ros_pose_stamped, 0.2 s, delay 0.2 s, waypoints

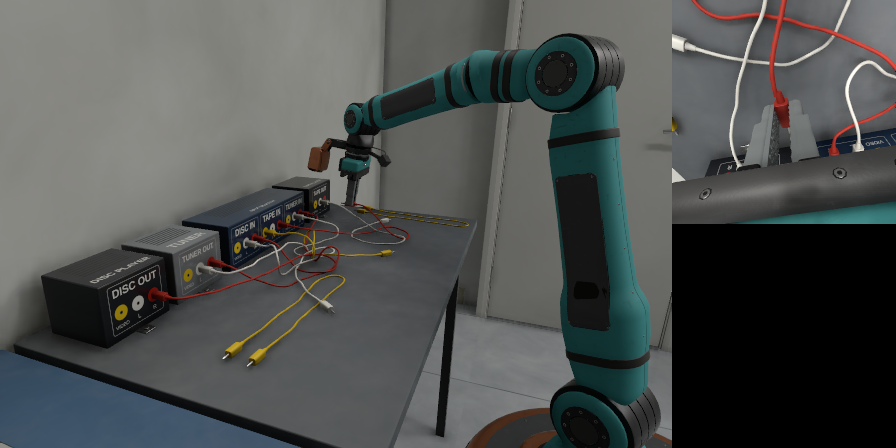R 625 -435 888, 14 -1 -99, 13 99 0, 12. Camera 361 769 1198, 24 -93 -29, -97 -25 1
pose: {position: {x: 0.6246, y: -0.4345, z: 0.8879}, orientation: {x: 0.064, y: 0.996, z: -0.002, w: 0.069}}
gripper: {position: 0.0117}

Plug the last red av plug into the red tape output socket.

pose: {position: {x: 0.6723, y: -0.5545, z: 0.8855}, orientation: {x: 0.062, y: 0.995, z: -0.006, w: 0.074}}
gripper: {position: 0.0000}
